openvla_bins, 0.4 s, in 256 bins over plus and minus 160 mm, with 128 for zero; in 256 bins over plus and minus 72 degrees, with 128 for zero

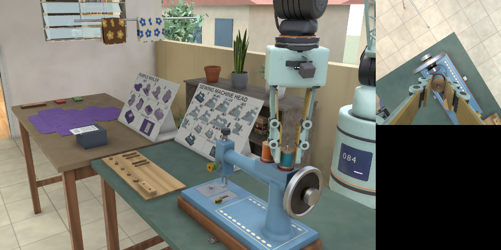R 232 62 813, 0 95 31, -100 -2 9, 33. Base. Camera 610, -1 -95 -32

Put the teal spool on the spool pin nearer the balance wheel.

128 131 130 128 128 128 34 128 128 128
